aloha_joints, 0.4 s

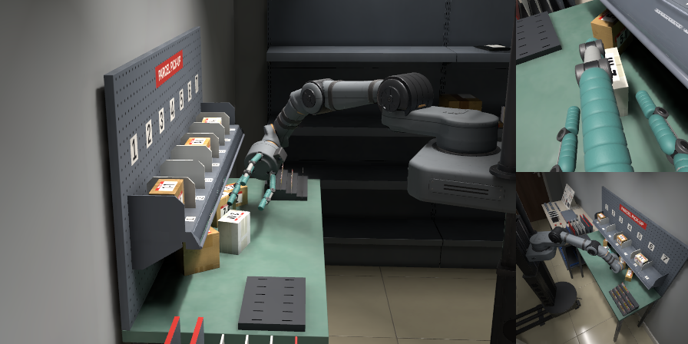R joints 9 16 91 46 14 117 143, 610 53 120, -12 93 -34, 81 29 52, 85. Torso joints 827. Camera -175 1602 706, 42 -86 -29, -90 -43 -1
[0.154, 0.279, 1.584, 0.801, 0.243, 2.046, 2.498, 0.67, 0.827]

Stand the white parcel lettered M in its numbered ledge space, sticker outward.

[0.136, 0.291, 1.588, 0.797, 0.270, 2.015, 2.578, 0.67, 0.827]
